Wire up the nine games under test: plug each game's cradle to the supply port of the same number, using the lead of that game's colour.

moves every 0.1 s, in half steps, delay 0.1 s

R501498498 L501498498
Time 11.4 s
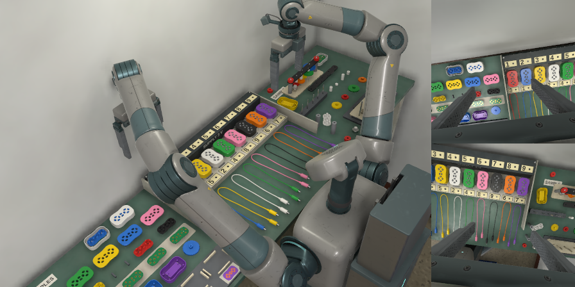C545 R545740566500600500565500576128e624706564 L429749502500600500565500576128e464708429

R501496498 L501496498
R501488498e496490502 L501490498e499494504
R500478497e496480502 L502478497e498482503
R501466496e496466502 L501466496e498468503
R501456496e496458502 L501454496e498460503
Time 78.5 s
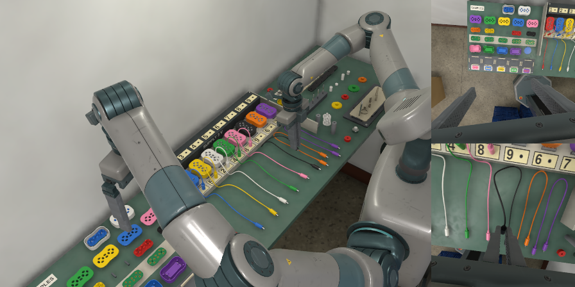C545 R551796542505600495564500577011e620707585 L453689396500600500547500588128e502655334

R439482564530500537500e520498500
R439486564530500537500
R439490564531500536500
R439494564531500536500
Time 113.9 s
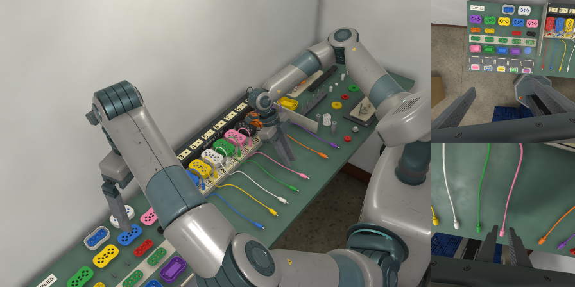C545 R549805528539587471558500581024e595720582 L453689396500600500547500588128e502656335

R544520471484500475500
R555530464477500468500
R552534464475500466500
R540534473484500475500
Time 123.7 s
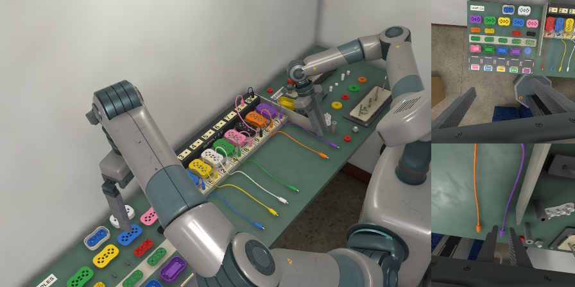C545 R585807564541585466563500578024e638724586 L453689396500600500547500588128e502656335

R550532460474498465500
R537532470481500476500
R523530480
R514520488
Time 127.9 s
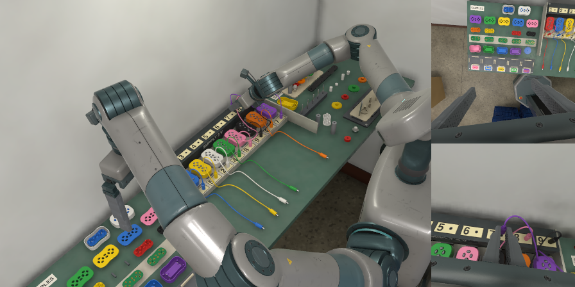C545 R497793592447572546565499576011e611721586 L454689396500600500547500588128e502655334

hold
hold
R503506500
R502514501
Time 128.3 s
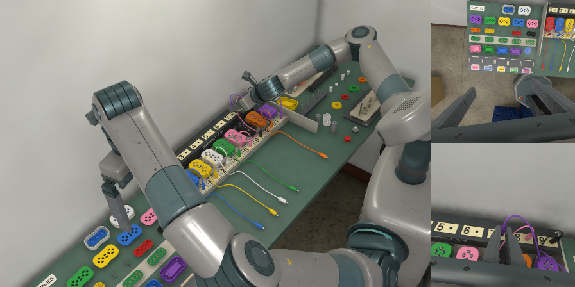C545 R497793592447571546565500576011e611721586 L453689396500600500547500588128e502655335

R502520501
R503518500
R501520498
R503522500502500501500
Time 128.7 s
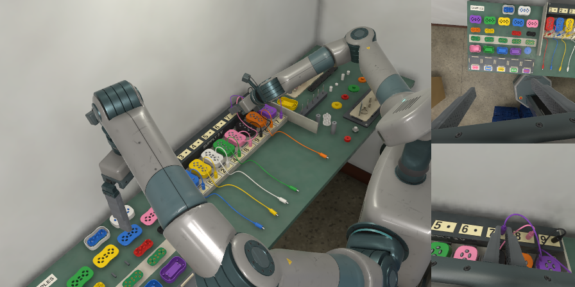C545 R497796593447571546565500576011e611722586 L453689396500600500547500588128e502655335

R501528498
R501534498
R502532501
R503524500
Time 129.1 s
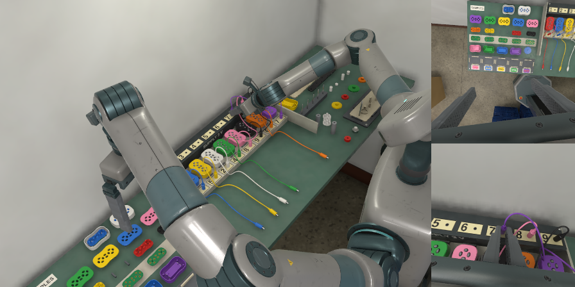C545 R497798592446569547565499576011e610725586 L454689396500600500547500588128e502655335

R503514500
R503504500e496488499
R503500500
hold
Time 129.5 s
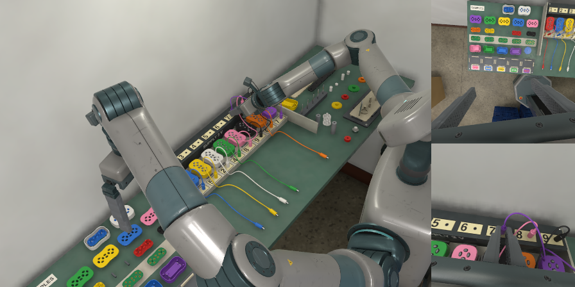C545 R497798593446570547565500576011e610724586 L453689396500600500547500588128e502655335

hold
hold
R503500500498500499513
hold
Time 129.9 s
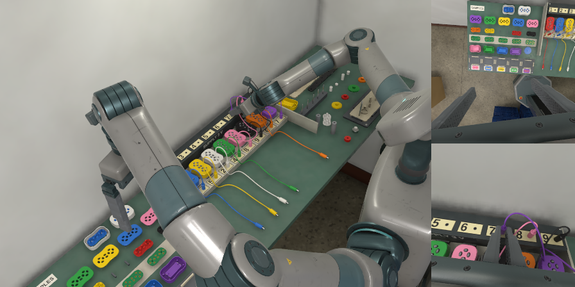C545 R497798593446571546565499576014e610723586 L453689396500600500547500588128e502655334

hold
hold
R506490495496500495500
R515478486486500485500
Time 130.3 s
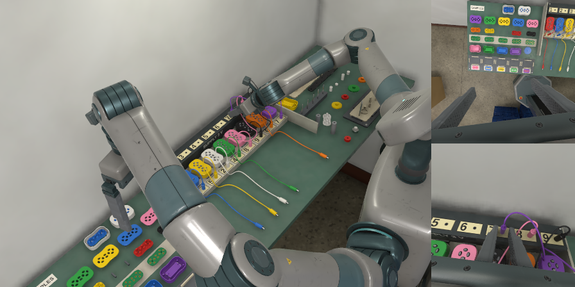C545 R497799593447571546565500576024e610723586 L453689396500600500547500588128e502655334

R529458474479500474500
R546440462473500470500
R562426451471500468500
R578418443471500468500
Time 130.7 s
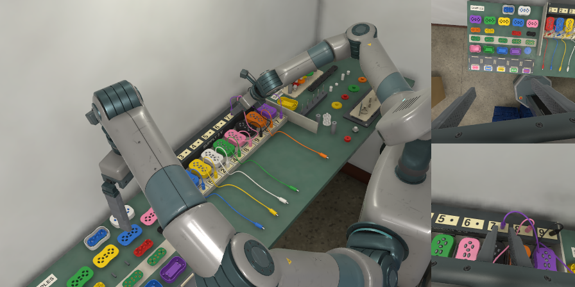C545 R503792588458583536565500576024e612714585 L453689396500600500547500588128e502655334

R592420441472500467500
R606430442472500467500e536458495
R617450445472500467500e542470497
R624472448472500467500e548486499
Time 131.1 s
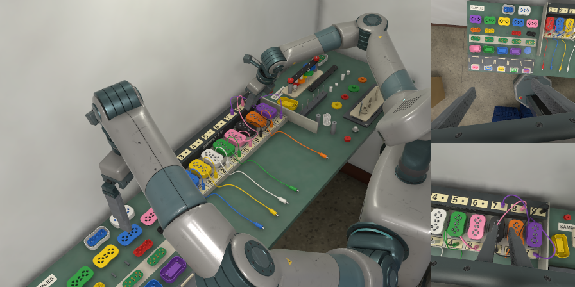C545 R519778578475594521565500576024e619707584 L453689396500600500547500588128e502655335

R629498452471500466500e549502502
R628524453471500466500
R623546453471500466500
R618562453472500467500
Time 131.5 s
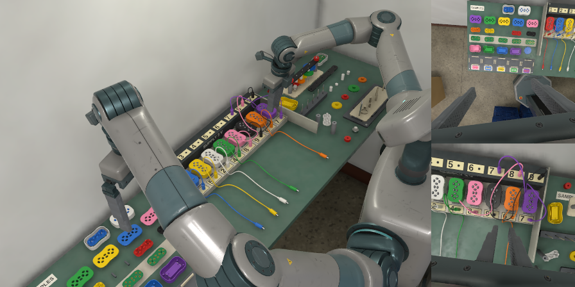C545 R538778571491599507565500576024e627708585 L453689396500600500547500588128e502655335

R611574453472500467500
R603582453472502467500e519532504
R593584450472502467500
R580580450472500467500
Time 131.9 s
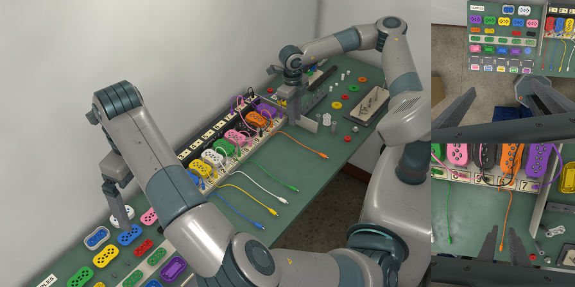C545 R557790563511599490565501576024e633714586 L453689396500600500547500588128e502655335

R565568457472500467500
R548556466472500467500
R531538476478500473500
hold
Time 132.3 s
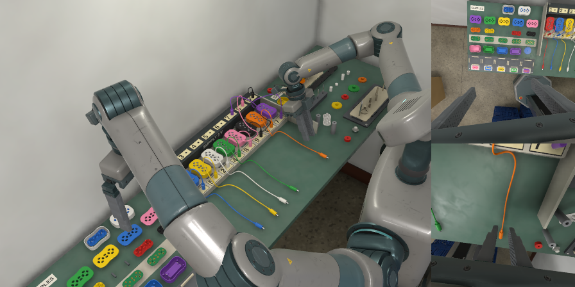C545 R570804555533590472565500576024e628720586 L453689396500600500547500588128e502655335

hold
R502498497
hold
hold
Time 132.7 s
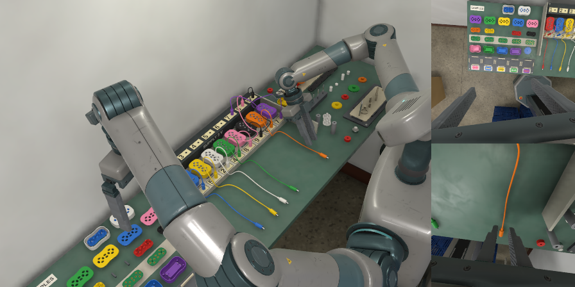C545 R571806554536588469565500576024e627721586 L454689396500600500547500588128e502655335

R522508481490500487500
R542518464480502477500e474516501
R552530454472502467500e462524501
R547534458472502467500e457528500
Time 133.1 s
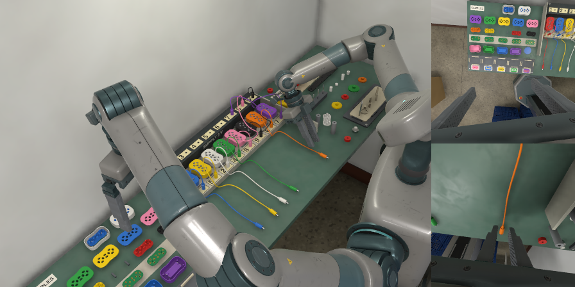C545 R575808550544582462565500576024e624723587 L453689396500600500547500588128e502655335

R537534468480502477500e463528500
R524530478e483518500
R514520488e493510500
R506512495e493506500
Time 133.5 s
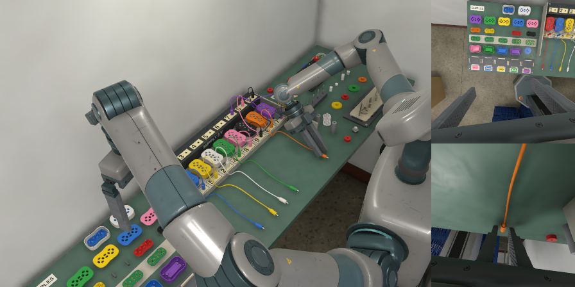C545 R581814545553571453566500575024e620726587 L453689396500600500547500588128e502655335

Re497508500
hold
hold
R500502500502500501476
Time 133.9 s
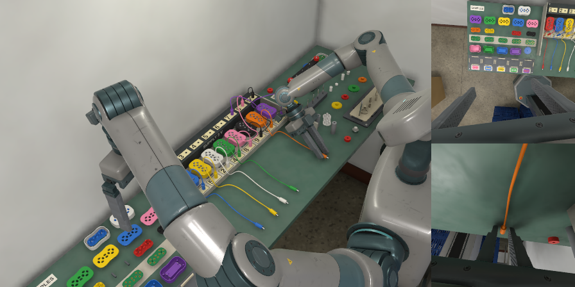C545 R582815545553570453566500575024e620727587 L454689396500600500547500588128e502655335

hold
hold
hold
hold
hold
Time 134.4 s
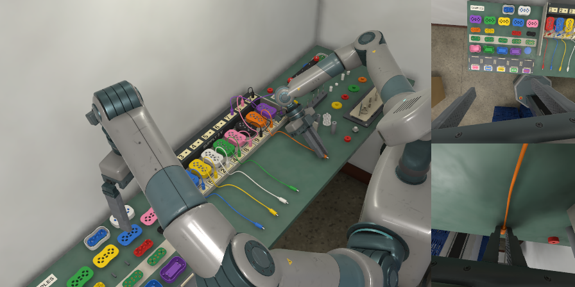C545 R581815545553571453566500575012e620727587 L453689396500600500547500588128e502655335

hold
hold
R496486502510500510500
R489468504519498522500
R476442509524498528500
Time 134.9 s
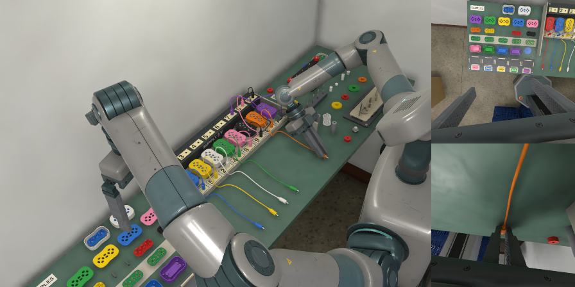C545 R581813545550575457566500575011e623725587 L453689396500600500547500588128e502655335

R463426512526500529500
R441416518526500529500e518452496
R423412522526500529500
R408414526526500529500
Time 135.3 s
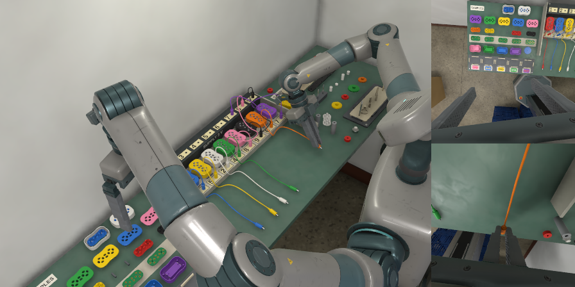C545 R573801548536588468566500575011e629720586 L454689396500600500547500588128e502655335

R401420525526500529500
R397428527526500529500e460454493
R393434529524500531500e454454491
R387440530524500531500
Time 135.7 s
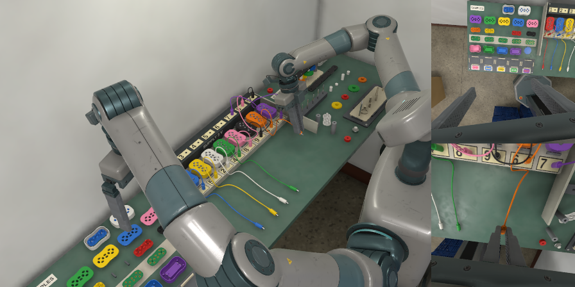C545 R553786553518597485566500575011e623710585 L453689396500600500547500588128e502655335

R385448533524500531500
R384454535527500530500
R381458538527498530500e447470487
R383464539527498530500e445472486
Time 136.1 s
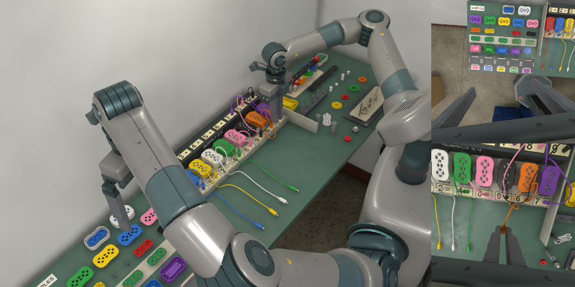C545 R535779559502600498566500575011e616705584 L453689396500600500547500588128e502655335

R382470541526500532500e450478487
R380478543526500532500e448490489
R379486547526500532500e448496489
R380498550526500532500e446504489
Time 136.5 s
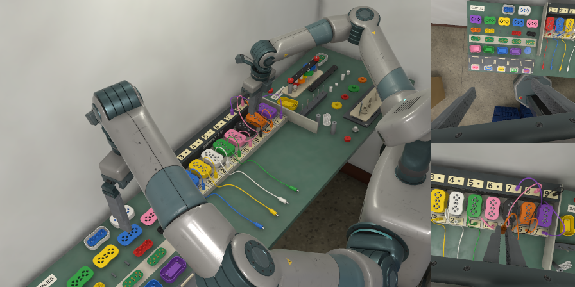C545 R511774567482597515565500576011e605701581 L453689396500600500547500588128e502655335

R383512552526500532500e449514491
R393534552528498533500e449530494
R408556549529498532500e458542499
R438576536529500532500e472554504
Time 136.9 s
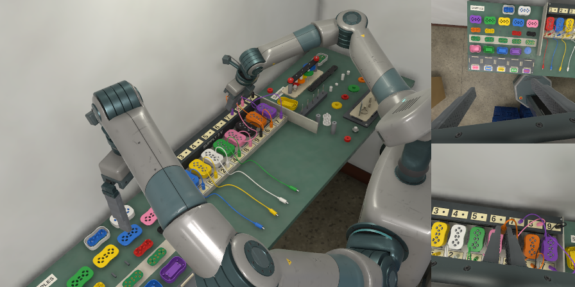C545 R493777576467590528565500576011e598703580 L453689396500600500547500588128e502655335

R466582522527500530500
R488572509526500532500
R500554503523498530500
R503530500516498522500
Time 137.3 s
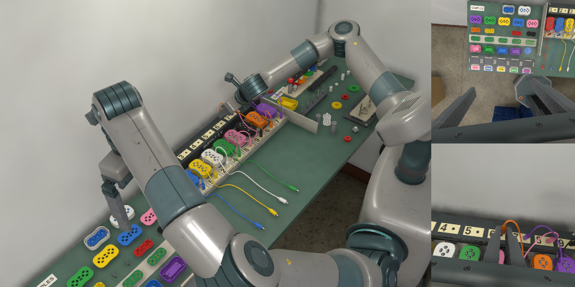C545 R486791580450575543565500576011e596715581 L453689396500600500547500588128e502655335

R502512497
hold
hold
hold
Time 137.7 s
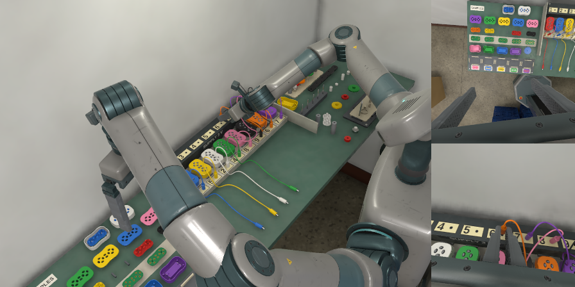C545 R487793579446571546565500576011e596717582 L453689396500600500547500588128e502655335

R500506503
R500514503
R500520503
R500520500
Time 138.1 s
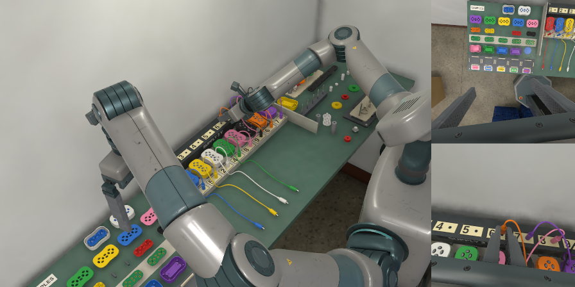C545 R486795580446571546565500576011e596718582 L453689396500600500547500588128e502655335

R501520498
R503522500
R502530501
R502536501
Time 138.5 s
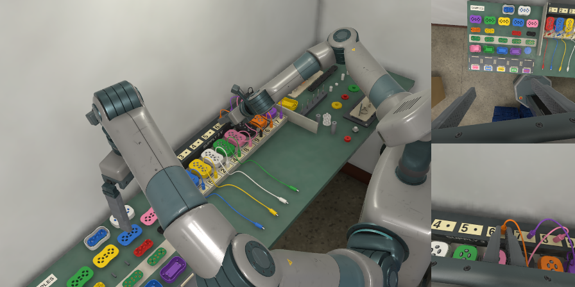C545 R486797580445570546565500576011e595720582 L454689396500600500547500588128e502655335

R502536501
R502528501
R502514501
R502502501
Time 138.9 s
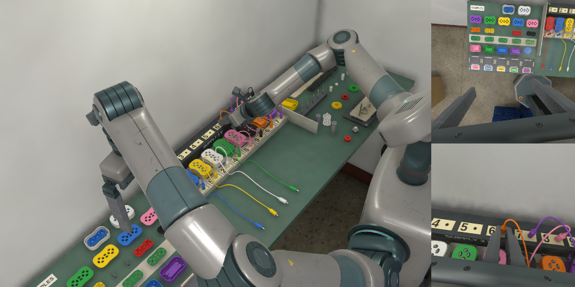C545 R486799580445569547565500576011e595722582 L454689396500600500547500588128e502655335

R502500501
hold
hold
hold
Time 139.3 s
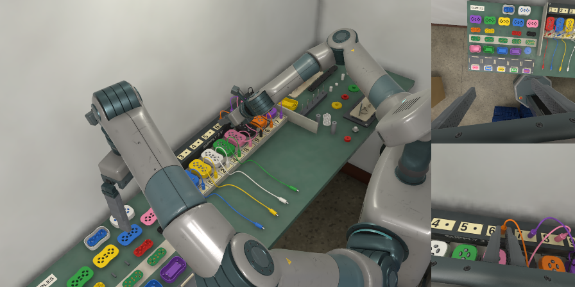C545 R486799580446570546565500576011e595721582 L453689396500600500547500588128e502655335

hold
R502500501500500500513
hold
hold
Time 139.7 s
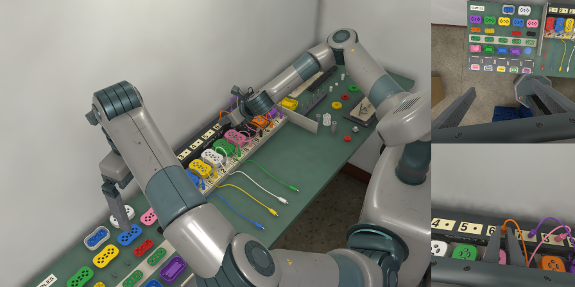C545 R486799580446571546565500576024e595721582 L453689396500600500547500588128e502655335

R501498498
R504496495498500499500e492490497
R513484490490502490500
R523468480482502481500
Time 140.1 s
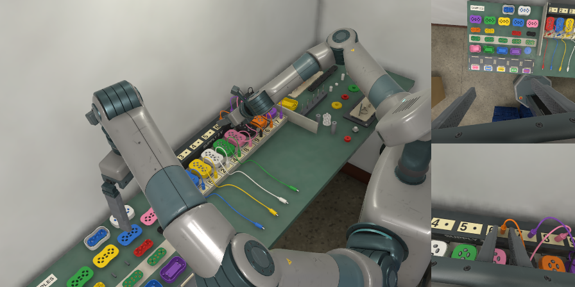C545 R487799579447572545565500576024e595719582 L453689396500600500547500588128e502655335

R535448466476502475500
R547434451475502474500
R555424431474502471500
R557420415474502471500
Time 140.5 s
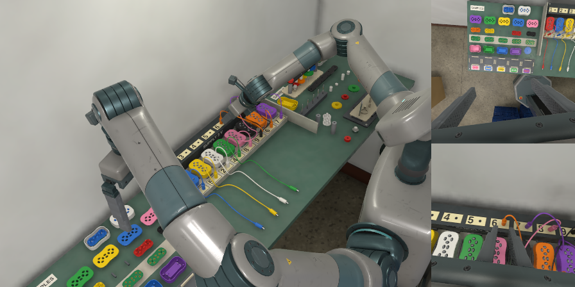C545 R494788572460585534566501575024e597709581 L453689396500600500547500588128e502655335

R553426397473502470500
R547440385473504470500e468446476
R536458372472504471500e452454471
R530476367473504472500
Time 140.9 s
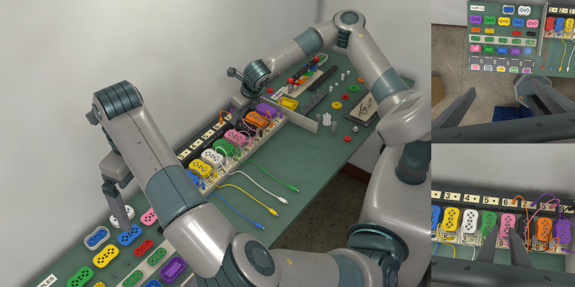C545 R501778556474594521567502574024e595702579 L453689396500600500547500588128e502655335

R525494364474502471500
R522510364473502470500
R521526366473502470500
R521540368472504471500e421524468
